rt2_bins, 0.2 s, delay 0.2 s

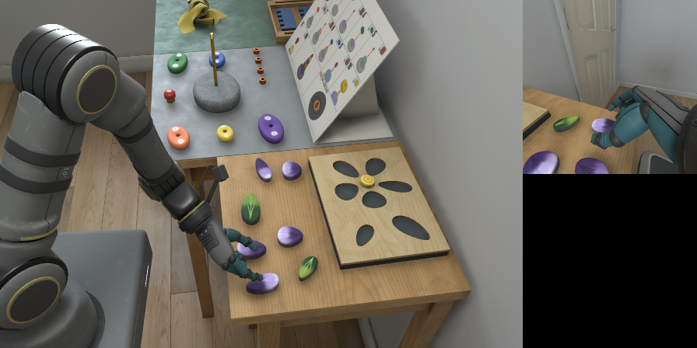R 362 136 58, 71 7 -70, 9 -100 0, 32, tips 12 9 104, 13 70 105, 5 36 62. Base. Camera 355 -326 778, 3 68 -73, 100 -4 0

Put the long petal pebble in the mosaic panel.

0 127 126 127 128 128 128 154 128 128 128 128 128 128 128 128 128 128 128 128
